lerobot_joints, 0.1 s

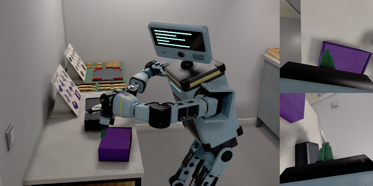R joints 56 80 -62 130 -39 -24 24, 499 -267 162, 88 47 -11, 14 -1 99, 0. L joints 116 26 -94 85 87 -80 43, 582 107 149, 19 -7 -98, -29 -96 1, 0. Torso joints 453. Base. Camera 761 1591 969, -23 -90 -37, -97 25 -1
{"right_j1.pos": 56.3, "right_j2.pos": 79.9, "right_j3.pos": -61.7, "right_j4.pos": 130.2, "right_j5.pos": -38.9, "right_j6.pos": -23.6, "right_j7.pos": 23.9, "right_grip.pos": 0, "left_j1.pos": 116.0, "left_j2.pos": 25.9, "left_j3.pos": -93.8, "left_j4.pos": 85.4, "left_j5.pos": 87.0, "left_j6.pos": -79.7, "left_j7.pos": 43.3, "left_grip.pos": 0, "t1.pos": 453.3, "forward.pos": 0.0, "left.pos": 0.0, "turn_left.pos": 0.0}

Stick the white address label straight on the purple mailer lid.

{"right_j1.pos": 63.3, "right_j2.pos": 72.6, "right_j3.pos": -69.7, "right_j4.pos": 136.3, "right_j5.pos": -27.4, "right_j6.pos": -36.4, "right_j7.pos": 8.7, "right_grip.pos": 0, "left_j1.pos": 116.1, "left_j2.pos": 25.9, "left_j3.pos": -93.8, "left_j4.pos": 85.5, "left_j5.pos": 87.0, "left_j6.pos": -79.8, "left_j7.pos": 43.3, "left_grip.pos": 0, "t1.pos": 452.7, "forward.pos": 0.1, "left.pos": 0.0, "turn_left.pos": 0.0}
